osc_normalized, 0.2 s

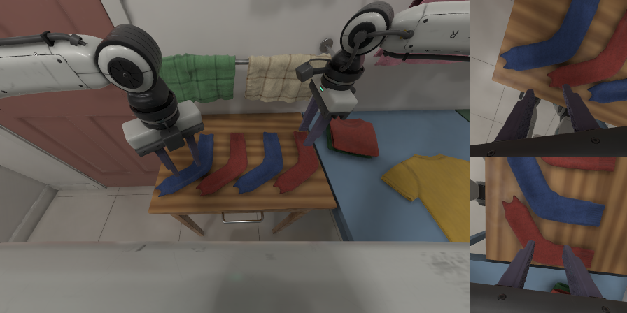R 461 -215 967, 0 1 -100, 100 1 0, 49. L 351 128 968, -1 0 -100, 53 -85 0, 49. Base. Head 0 56. Camera 141 0 1323, 56 0 -83, 0 -100 0

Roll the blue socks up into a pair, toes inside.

[0.123, 0.112, -0.064, 0.019, 0.005, 0.004, 0.23, 0.025, -0.286, -0.067, -0.012, 0.015, 0.013, 0.23, 0.000, 0.000, 0.000, 0.000, 0.000]
